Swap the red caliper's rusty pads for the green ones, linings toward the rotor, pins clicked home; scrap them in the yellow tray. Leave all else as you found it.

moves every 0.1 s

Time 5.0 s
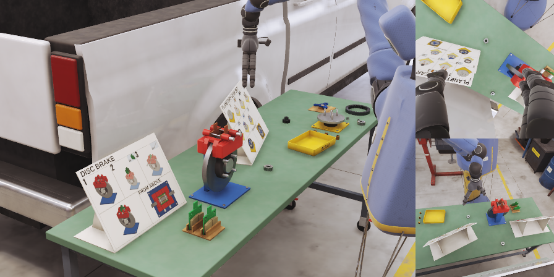C522 R543673846499600500490500400152t500408677i515590678m485590678e654566853

R501498499t500501500i500499500m500499500
R500498495t500509500i500491500m500491500
R499499489t500512500i500488500m500488500
R499499489t500511499i500489499m500489499
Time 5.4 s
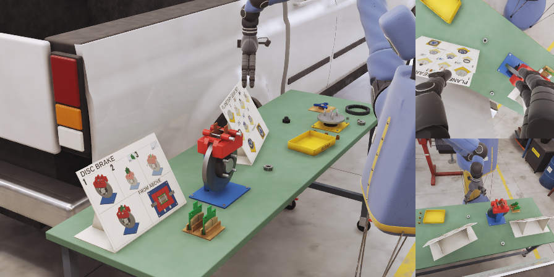C522 R543673843499600500490500400138t500419677i515579679m485579679e653565853

Rt500508499i500490499m500490499
R501498498t500506500i500489500m500489500
Rt500506500i500488500m500488500
Rt500506500i500488500m500488500
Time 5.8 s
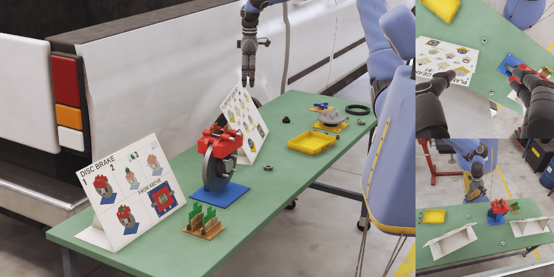C522 R543673843499600500490499400116t500427677i515566678m485566678e653565853

Rt500507500i500488500m500488500
R501498498t500508500i500488500m500488500
R502497497t500509500i500488500m500488500
R502497497t500509500i500488500m500488500
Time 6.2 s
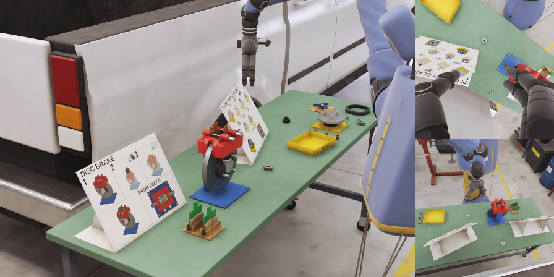C522 R543673843499600500490499400095t500436677i515553678m485553678e653565853

Rt500509500i500488500m500488500
Rt500510500i500488500m500488500
Rt500510500i500488500m500488500
Rt500510500i500488500m500488500
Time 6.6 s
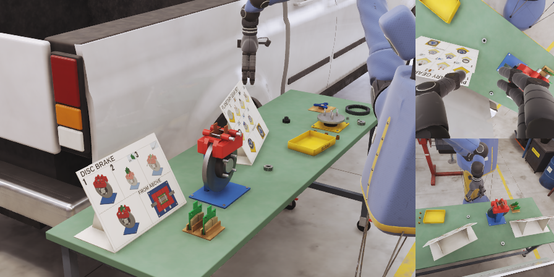C522 R543673842499600500490499400065t500449677i515537678m485537678e653565853

Rt500512500i500495500m500495500
Rt500512500i500495500m500495500
Rt500512500i500497500m500497500
Rt500504500i500499500m500499500
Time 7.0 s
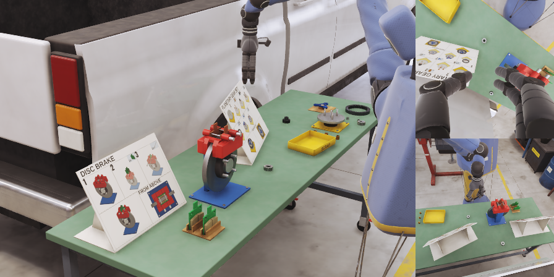C522 R543673842499600500490499400047t500462677i515531678m485531678e653565853

Rt500507499i500493499m500493499
R502498499t500504500i500499500m500499500
R502497500t500506499i500496499m500496499
R502497500500501501500t500512497i500492498m500492498
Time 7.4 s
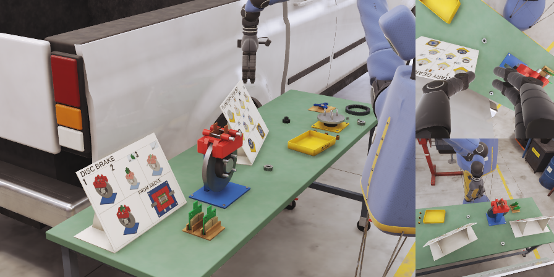C522 R543672843499600499490499401036t500469676i515527677m485527677e653565853

R503497500499501501500t500501500i500502500m500502500
R504497501499501501500i500504501m500504501
R503496502499501501500
R503496501499501501500
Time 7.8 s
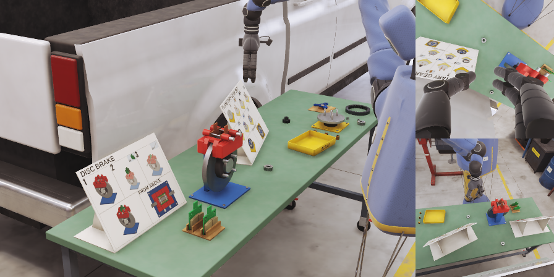C522 R544672844498600498488498401037t500469676i515529678m485529678e656566854

R504496501499501501500
R505496502499501502500
R505495503499501502500
R505495503498501502500
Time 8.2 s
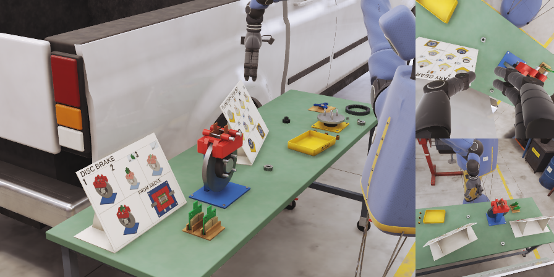C522 R545670845495600496487495401037t500469676i515529678m485529678e660568856

R505495503498501502500e509505505
R505495503498501502500
R506495503498502502500
R506495503498502502500
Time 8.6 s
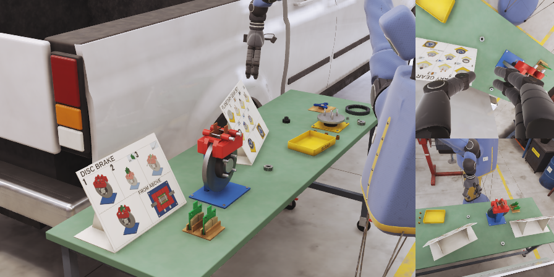C522 R547669847492599493486492401037t500469676i515529678m485529678e665570858

R506495504498502502500
R506495504498501502500
R506495504497501502500
R507495503497502503500
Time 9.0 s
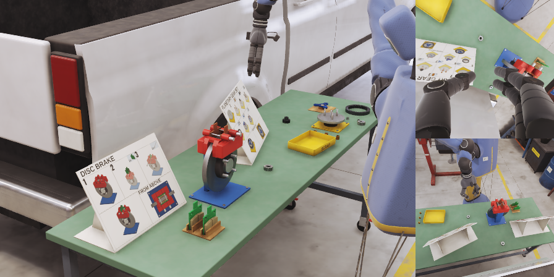C522 R549667849489599489483487402037t500469676i515529678m485529678e670574862

R507496503497502503500e515511509
R507495503497502503500
R507495503497502503500
R506496503496501503500
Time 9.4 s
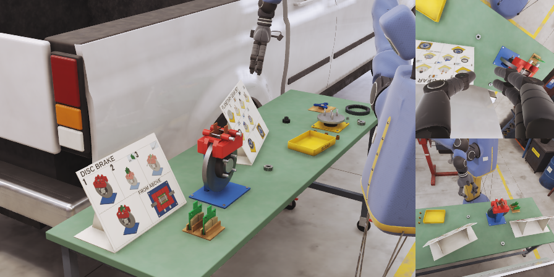C522 R552666851483597485481482403037t500469676i515529678m485529678e677579865

R506496503496501503500
R506497503496501503500
R507496502496501503500
R506496501496501503500
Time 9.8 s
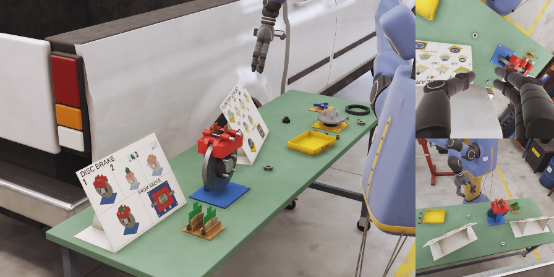C522 R554665853479595479481475405037t500469676i515529678m485529678e684585869

R506497501496502503500
R505497501496501503500
R505497501495501504500
R505497500495501504500
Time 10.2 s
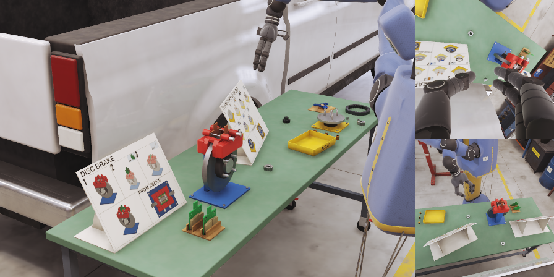C522 R556664853473592473481467408037t500469676i515529678m485529678e690593874

R504497499495501503500
R503498499495500503500
R503498498495500504500
R503498498495500504500
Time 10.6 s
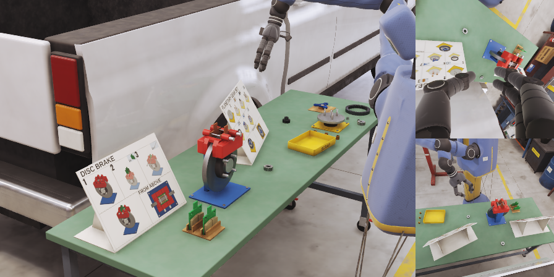C522 R557664853468589466482459410037t500469676i515529678m485529678e694603878

R502497497495500504500
R501497496495499504500
R501497494495499504500
R500498494494499504500
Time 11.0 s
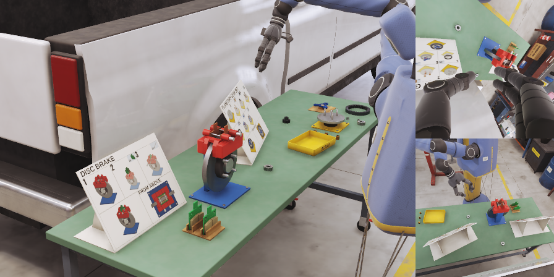C522 R557663852464584459486452414038t500469676i515529678m485529678e698612881

R499497493494499504500e503527510
R498497493495499504500e501528510
R498497492495498504500e500527509
R497497491494498504500e498527509
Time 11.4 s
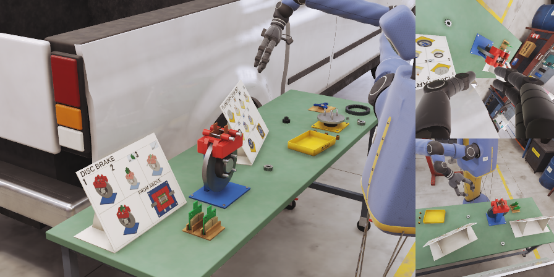C522 R555662849460578452491444418038t500469676i515529678m485529678e699623885

R496496490494498504500e497525508
R496496488495497504500e495525508
R496496488495497503500e494525508
R495496487494497503500e493526508
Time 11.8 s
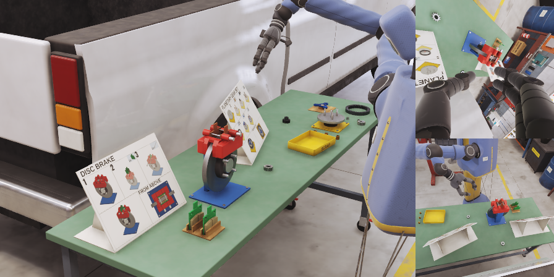C522 R553661845458572444497437422038t500469676i515529678m485529678e697634889

R494498487494497503500e491525507
R493499486495497503500e490525507
R492501485495497502500e488525507
R491503483495497501500e486522506
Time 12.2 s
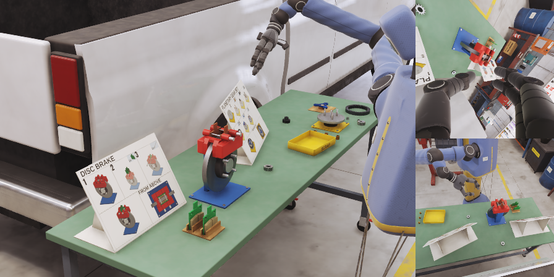C522 R550661840458566438502432426038t500469676i515529678m485529678e692645892

R490505482495497500500e483522506
R490507481495497499500e483521506
R489509480495497499500e482519504
R489510479495497498500e481517504
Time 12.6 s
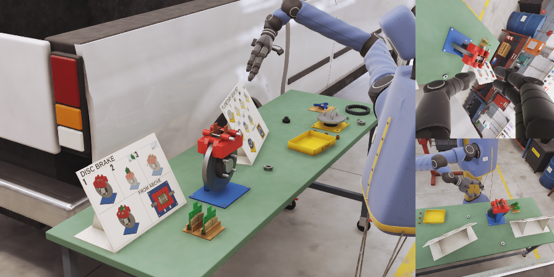C522 R545665832462561431505426433038t500469676i515529678m485529678e683655895

R488510477495496498500e478516503
R488511475496496497500e476514503
R488512474497496497500
R488510473497496497500
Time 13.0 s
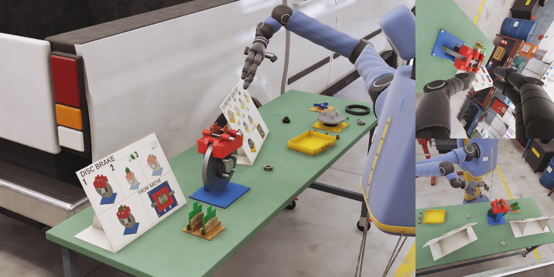C522 R539671822469559425505422437038t500469676i515529678m485529678e672662896

R488509472498496497500e475511501
R488508470498496497500e473508500
R488506468499496497500e470505499
R488507467500495496500e467504498
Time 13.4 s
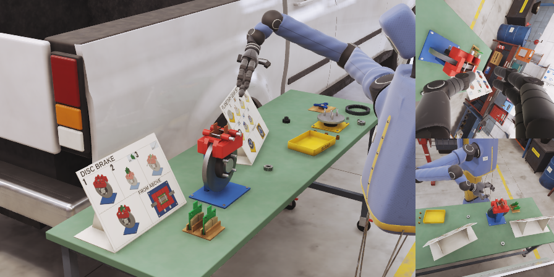C522 R534674810476558422505421439038t500469676i515529678m485529678e659666896

R490506469500495496500e471499498
R490503466500495496500e467499497
R489502461501494496500e462495494
R490505463502495496500e466495494
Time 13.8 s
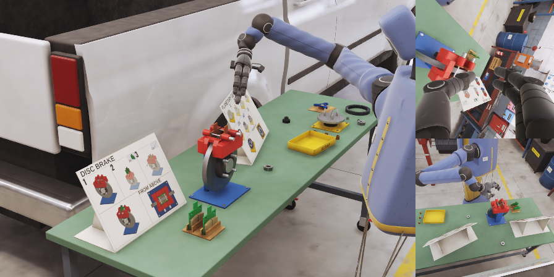C522 R530677797485560421505421439038t500469676i515529678m485529678e645665895

R493503469502496497500e473494494
R495502470502496497500e473493494
R495502470503495497500e471489494
R496502471504496497500e472488491
